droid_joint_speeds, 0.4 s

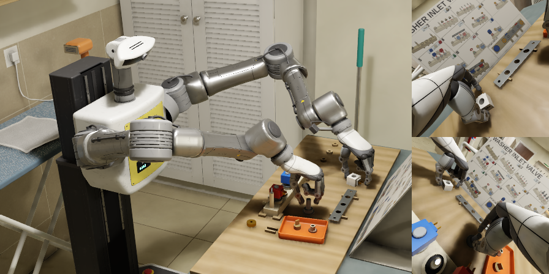R joints 108 52 -103 112 64 -51 80, 687 -48 57, 5 1 -100, 95 30 5, 12, tips 15 31 134, 17 71 136, 7 47 80, -11 44 71. L joints 96 58 -94 99 70 -48 57, 764 160 35, 4 -1 -100, -96 29 -4, 35, tips 13 -16 135, 17 -86 136, 7 -47 81, -11 -43 71. Torso joints 535. Base. Camera 1184 -1477 954, -45 79 -42, 88 47 -6

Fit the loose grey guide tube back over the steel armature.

[0.00, 0.00, 0.00, 0.00, 0.00, 0.00, 0.00, 0.92, 0.000, 0.007, 0.002, 0.000, -0.012, 0.000, 0.000, 0.000, 0.000, 0.000, 0.000, 0.000, 0.00, 0.00, 0.00, 0.01, -0.01, 0.00, 0.01, 0.66, 0.000, 0.000, 0.000, 0.000, 0.000, 0.000, 0.000, 0.000, 0.000, 0.000, 0.000, 0.000, 0.000, 0.000, 0.000, 0.000]
